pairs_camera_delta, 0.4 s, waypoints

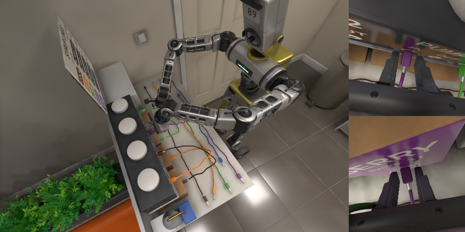R -126 23 1076, -29 77 57, -41 -64 65, 27. L -120 69 834, -47 48 74, -45 -85 27, 27. Base. Camera 1821, -12 -51 -85

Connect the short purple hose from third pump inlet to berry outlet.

R: position x=+10 y=-61 z=-17 rotation rx=+1.2 ry=+3.5 rz=+6.2 grip=+1 | L: position x=+54 y=-14 z=-49 rotation rx=-2.1 ry=-2.4 rz=-5.5 | base forward=+0 left=+0 turn_left=-0.1
